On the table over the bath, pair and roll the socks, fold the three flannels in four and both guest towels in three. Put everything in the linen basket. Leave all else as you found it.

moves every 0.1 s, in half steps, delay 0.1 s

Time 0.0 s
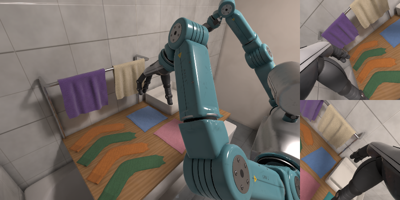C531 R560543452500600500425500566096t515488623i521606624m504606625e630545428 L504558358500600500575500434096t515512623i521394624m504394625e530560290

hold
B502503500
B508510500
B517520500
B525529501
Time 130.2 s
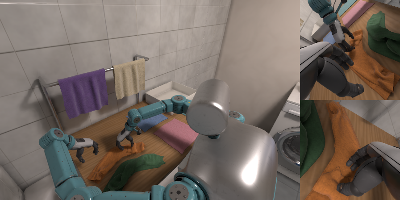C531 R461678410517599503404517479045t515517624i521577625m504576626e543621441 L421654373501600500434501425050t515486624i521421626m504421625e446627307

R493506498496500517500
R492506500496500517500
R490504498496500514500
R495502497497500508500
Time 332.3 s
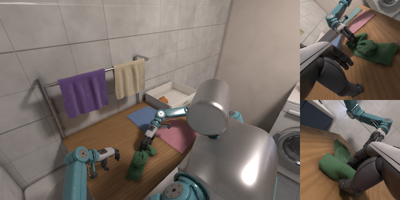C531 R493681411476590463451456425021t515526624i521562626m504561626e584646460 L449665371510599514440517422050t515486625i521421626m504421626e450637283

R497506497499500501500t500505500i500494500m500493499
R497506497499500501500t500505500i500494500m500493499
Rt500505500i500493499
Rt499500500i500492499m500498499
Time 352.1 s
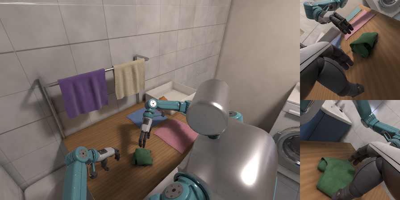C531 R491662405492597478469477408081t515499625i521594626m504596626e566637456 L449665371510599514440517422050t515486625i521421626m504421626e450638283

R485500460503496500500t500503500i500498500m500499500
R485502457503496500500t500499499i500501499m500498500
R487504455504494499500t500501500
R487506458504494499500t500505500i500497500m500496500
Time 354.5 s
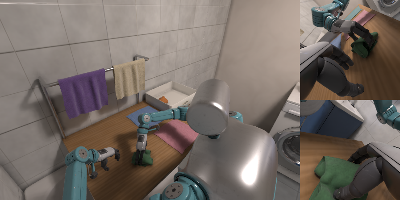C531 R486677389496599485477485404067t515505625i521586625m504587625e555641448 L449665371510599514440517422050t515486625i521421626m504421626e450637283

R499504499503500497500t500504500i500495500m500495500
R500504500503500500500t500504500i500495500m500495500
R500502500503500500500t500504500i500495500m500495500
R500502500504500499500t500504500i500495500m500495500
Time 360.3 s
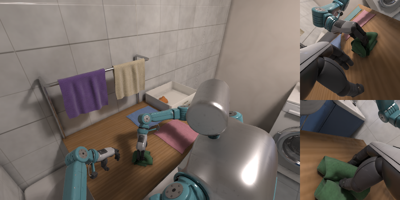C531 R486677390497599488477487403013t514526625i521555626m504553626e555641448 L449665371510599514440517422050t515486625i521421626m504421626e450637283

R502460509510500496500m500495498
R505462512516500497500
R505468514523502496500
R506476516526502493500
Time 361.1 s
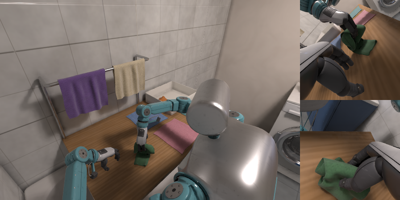C531 R489666399505598520476520405012t514526625i521554625m504553626e550624448 L449665371510599514440517422050t515486625i521421626m504421626e450637283

R509498525529502493500
R510500523529500493500
R509502522529500493500
R507504523529502493500m501495498
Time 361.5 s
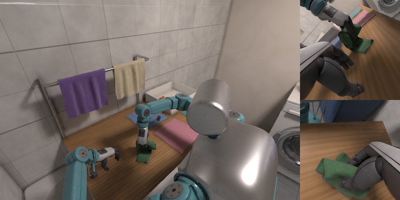C531 R491666405510591540477541412012t514526625i521554625m504553626e548618447 L449665371510599514440517422050t515486625i521421626m504421626e450637283

R507506523530502492500
R507508523530502492500
R509508522527500492500m500495498
R510508523527500492500
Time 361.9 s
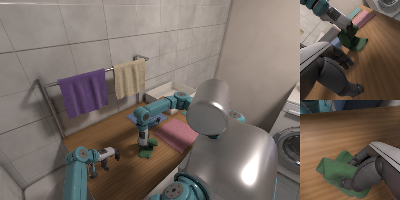C531 R493667410516580558479560423012t514526625i521553625m504553626e545615444 L449665371510599514440517422050t515486625i521421626m504421626e450637283

R509510525529500493500
R509510525529502493500e487484485
R509512525529502493500e489484485
R509514525529502493500
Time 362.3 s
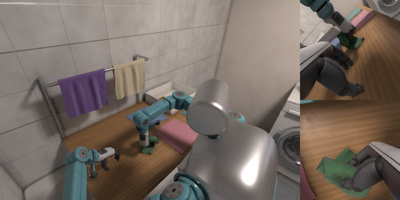C531 R496669416520565573483576437011t514526625i521553625m504552626e542612441 L449665371510599514440517422050t515486625i521421626m504421626e450637283

R509516525527502492500
R509518525525502491500
R506516522522500494500
R506512516517500495500
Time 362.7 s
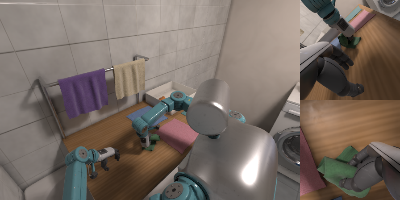C531 R497672422524549584486587453011t514526625i521553625m504552626e539612437 L449665371510599514440517422050t515486625i521421626m504421626e450637283

R505508512513500496500
hold
hold
hold
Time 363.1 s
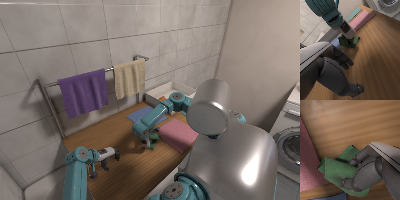C531 R498672424525544586488590458011t514526625i521553625m504552626e539613437 L449665371510599514440517422050t515486625i521421626m504421626e450637283

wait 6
R500504500503500500500
R499510499504500499500
R499516496507500499500
R499518496509500498500e491520487
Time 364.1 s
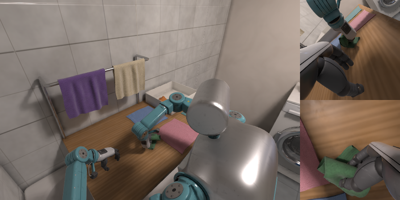C531 R498674423525541587488591460011t514527625i521553625m504552626e538614435 L449665371510599514440517422050t515486625i521421626m504421626e450637283

R500514497509500498500e492524491
R500510497e496520496
Re499510499
hold
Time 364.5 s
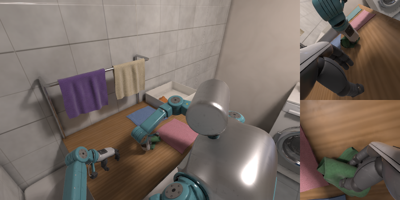C531 R498676423526538589489593464011t514527625i521553625m504552626e537618434 L449665371510599514440517422050t515486625i521421626m504421626e450637283

hold
hold
R500500500493500501500m500496498
R499498499484500503500t501505499i500504501m500505500
R499498499483500505500t501491500i500521502m500519501
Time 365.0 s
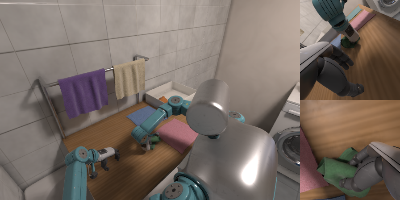C531 R498676423525541587489591460011t514527625i521553625m504553626e538618436 L449665371510599514440517422050t515486625i521421626m504421626e450637283

R497498497483500505500t501481499i500530500m500528500
R499498496483500505500t500479499i500527499m500523499
R499496496481500506500t500487499m500518498
R499500496481500506500t500495500i500506499m500516499
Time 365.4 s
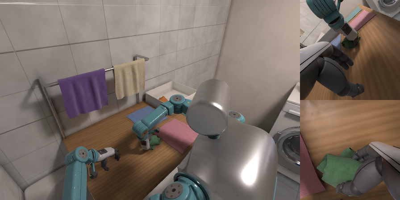C531 R497676422523553581485585449056t515508625i521583626m504576625e541618440 L449665371510599514440517422050t515486625i521421626m504421626e450637283

R497502494483500505500t500499500i500504499m500515499
R499502496481500503500i500504499m500513499
R499502496481500503500i500503500m500512500
R499502496483500505500i500502500
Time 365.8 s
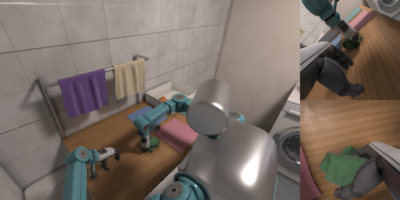C531 R497676421521565573482576438067t515506624i521588625m504587624e545619444 L449665371510599514440517422050t515486625i521421626m504421626e450638283

R497502494483500505500
R499502493483500505500
R499502493483500505500m500504500
R497502494483500505500
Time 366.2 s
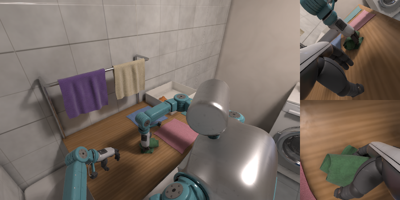C531 R496676419518575564479566428070t515506624i521589625m504592625e548621447 L449665371510599514440517422050t515486625i521421626m504421626e450638283

R498500491481500503500i500499501m500501501
R498498491481500503500m500500501
R497500494483500505500i500498500m500498501
R499500493481500506500m500495500
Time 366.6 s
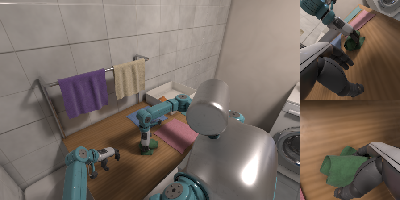C531 R496676417516583553477555420070t515506624i521588626m504593626e551623449 L449665371510599514440517422050t515486625i521421626m504421626e450638283

R499498493481500506500
R498498491483500505500
R498500491484500503500
R497500494490500504500m500499500
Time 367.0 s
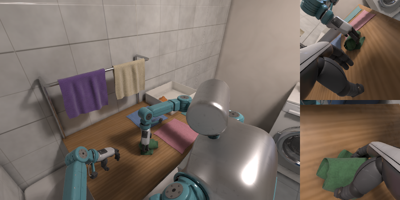C531 R495676415512590542475544414067t515506624i521587625m504588625e554626451 L449665371510599514440517422050t515486625i521421626m504421626e450637283

hold
R500500500
hold
Rt500497500i500503500m500503500
R499500496497500500500t500492500i500509500m500508500
R497498494493500501500t500487500i500514500m500513500
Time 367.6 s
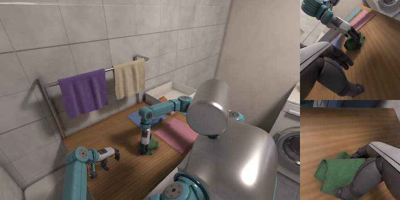C531 R495676414511591539474540412070t515504625i521589625m504589626e554627452 L449665371510599514440517422050t515486625i521421626m504421626e450637283

R496498493491500502500t500487499i500513500m500513500
R498498491493500504500
R498500491494500503500
R498500491493500501500
